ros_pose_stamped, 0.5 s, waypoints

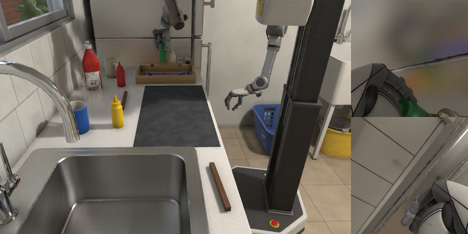R 179 -301 662, 26 0 -97, 97 1 26, 15, tips 16 35 135, 25 66 135, 7 66 135, -11 66 131. L 580 -190 1040, 0 0 -100, -73 69 0, 33, tips 14 -25 134, 26 -73 135, 7 -75 135, -11 -47 60. Base. Camera 252 1232 1400, 16 -87 -47, -98 -18 0
right_pose: {position: {x: 0.1788, y: -0.3007, z: 0.6623}, orientation: {x: 0.699, y: 0.703, z: 0.093, w: 0.094}}
right_gripper: {position: 0.0147}
right_thumb: {thumb_x: 0.0160, thumb_y: 0.0352, thumb_z: 0.1346}
right_index: {index_x: 0.0250, index_y: 0.0660, index_z: 0.1349}
right_middle: {middle_x: 0.0066, middle_y: 0.0663, middle_z: 0.1350}
right_ring: {ring_x: -0.0112, ring_y: 0.0663, ring_z: 0.1314}
left_pose: {position: {x: 0.5802, y: -0.1903, z: 1.0397}, orientation: {x: 0.396, y: -0.918, z: 0.001, w: 0.000}}
left_gripper: {position: 0.0333}
left_thumb: {thumb_x: 0.0143, thumb_y: -0.0245, thumb_z: 0.1340}
left_index: {index_x: 0.0257, index_y: -0.0732, index_z: 0.1355}
left_middle: {middle_x: 0.0067, middle_y: -0.0749, middle_z: 0.1353}
left_ring: {ring_x: -0.0107, ring_y: -0.0467, ring_z: 0.0604}
base: {forward: 0.0000, left: 0.0000, turn_left: 0.000}

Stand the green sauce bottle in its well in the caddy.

right_pose: {position: {x: 0.1787, y: -0.3000, z: 0.6626}, orientation: {x: 0.705, y: 0.697, z: 0.090, w: 0.095}}
right_gripper: {position: 0.0159}
right_thumb: {thumb_x: 0.0162, thumb_y: 0.0353, thumb_z: 0.1344}
right_middle: {middle_x: 0.0063, middle_y: 0.0659, middle_z: 0.1354}
right_ring: {ring_x: -0.0112, ring_y: 0.0655, ring_z: 0.1315}
left_pose: {position: {x: 0.5827, y: -0.1956, z: 1.0200}, orientation: {x: 0.397, y: -0.918, z: -0.001, w: 0.000}}
left_gripper: {position: 0.0186}
left_thumb: {thumb_x: 0.0143, thumb_y: -0.0465, thumb_z: 0.1280}
left_index: {index_x: 0.0247, index_y: -0.0615, index_z: 0.1326}
left_middle: {middle_x: 0.0061, middle_y: -0.0644, middle_z: 0.1321}
left_ring: {ring_x: -0.0107, ring_y: -0.0459, ring_z: 0.0608}
base: {forward: 0.0003, left: -0.0001, turn_left: 0.000}
